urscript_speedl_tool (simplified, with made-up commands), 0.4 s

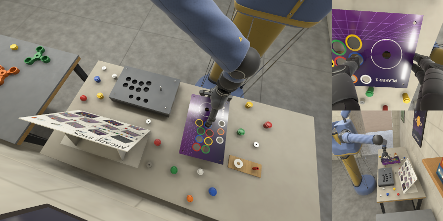R 218 700 309, -1 100 1, 25 0 97, 130, tips 0 -77 177, 15 76 179, -15 76 179. Base. Camera 765, -1 92 40, 100 1 0

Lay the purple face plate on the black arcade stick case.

speedl(in_tool([0.022, 0.002, -0.087, 0.00, 0.01, 0.48]), a=5)
rq_move(62)
set_thumb([0.000, 0.000, 0.000])
set_index([0.000, 0.000, 0.000])
set_middle([0.000, 0.000, 0.000])
set_base([0.000, 0.000, 0.000])
